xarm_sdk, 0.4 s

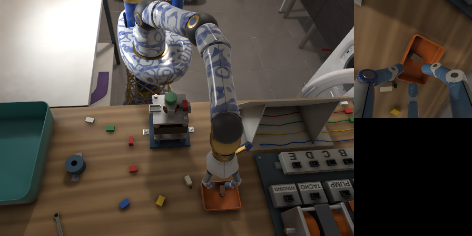R 725 99 81, 21 8 -97, 95 -26 19, 37, tips 0 -27 147, 23 13 147, -23 13 147. Camera 891 -121 789, -50 17 -85, 24 97 6
arm.set_servo_cartesian([725.3, 98.9, 80.5, 169.1, -7.4, 76.3])
arm.set_gripper_position(220)
arm.move_thumb(0.0, -27.1, 146.7)
arm.move_index(22.6, 13.0, 146.7)
arm.move_middle(-22.6, 13.1, 147.0)

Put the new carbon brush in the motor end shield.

arm.set_servo_cartesian([694.7, 19.3, 104.6, 179.1, -0.1, 95.7])
arm.set_gripper_position(218)
arm.move_thumb(0.0, -26.6, 146.7)
arm.move_index(22.4, 13.0, 146.7)
arm.move_middle(-23.7, 13.1, 146.6)
